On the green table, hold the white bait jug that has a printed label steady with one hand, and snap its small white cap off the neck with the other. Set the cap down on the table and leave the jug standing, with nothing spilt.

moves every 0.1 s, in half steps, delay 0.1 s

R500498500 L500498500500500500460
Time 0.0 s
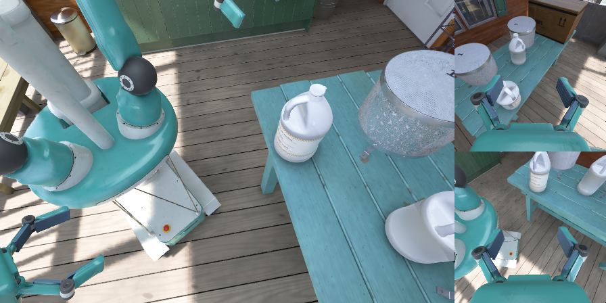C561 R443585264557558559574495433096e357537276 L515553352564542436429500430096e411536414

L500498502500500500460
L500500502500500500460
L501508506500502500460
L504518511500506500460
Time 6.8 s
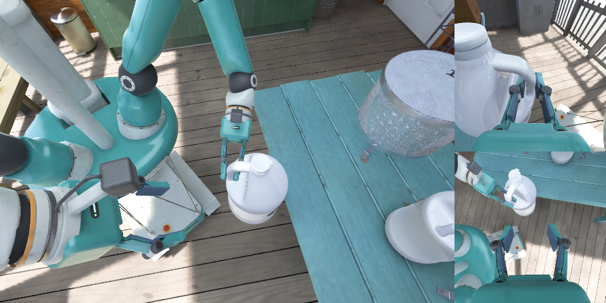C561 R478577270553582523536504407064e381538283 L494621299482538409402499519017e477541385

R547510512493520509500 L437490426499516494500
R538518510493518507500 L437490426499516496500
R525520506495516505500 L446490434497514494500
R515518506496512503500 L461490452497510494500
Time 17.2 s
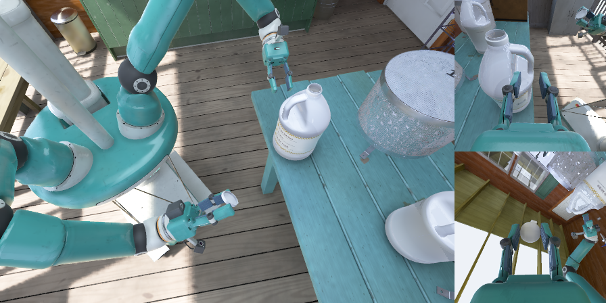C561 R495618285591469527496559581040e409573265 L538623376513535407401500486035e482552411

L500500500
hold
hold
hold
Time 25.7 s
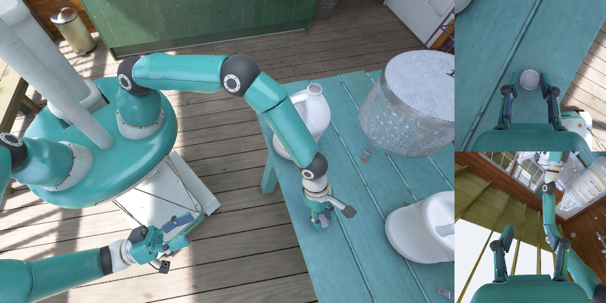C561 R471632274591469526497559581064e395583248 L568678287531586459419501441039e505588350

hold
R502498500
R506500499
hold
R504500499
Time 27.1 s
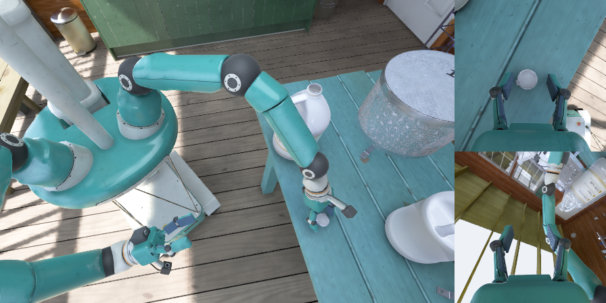C561 R472633273591469526497559581064e395583248 L568677288530587460419500441064e505585351

L485432519
L483418521
L483420521
L487434516
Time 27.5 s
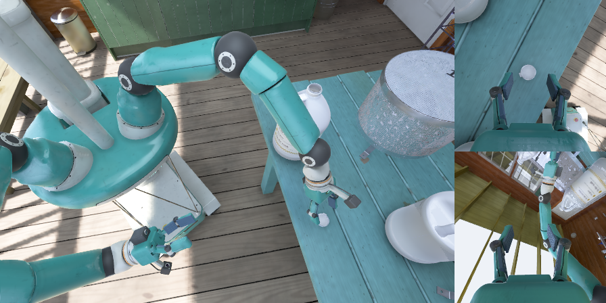C561 R472633273591469526497559581064e395583248 L565663292530586460419500441064e501572356

L492454512
L495476505
L498490502
hold
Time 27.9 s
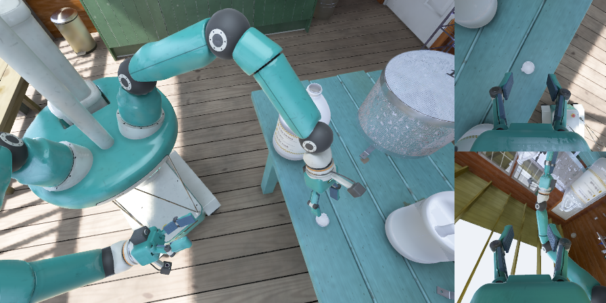C561 R472633273591469526497559581064e395583248 L563655294529587460419500441064e499568358

hold
hold
hold
hold
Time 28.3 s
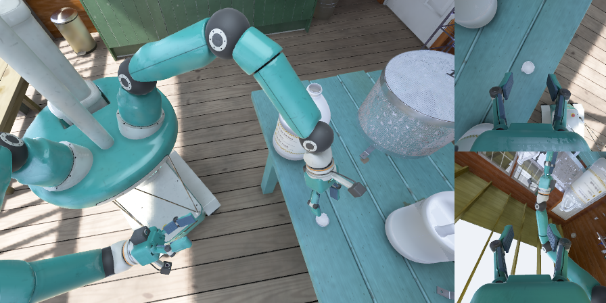C561 R472633273591469526497559581064e395583248 L563655294529587460419500441064e499568358

hold
hold
hold
hold
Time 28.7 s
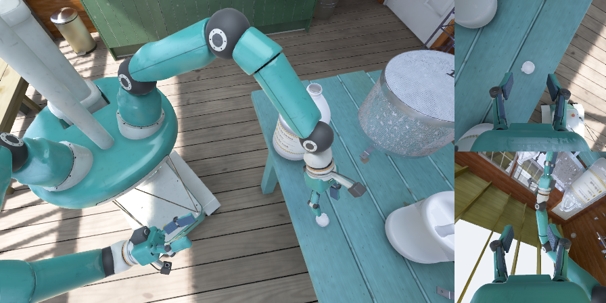C561 R472633273591469526497559581064e395583248 L563655294529587460419500441064e499568358

done
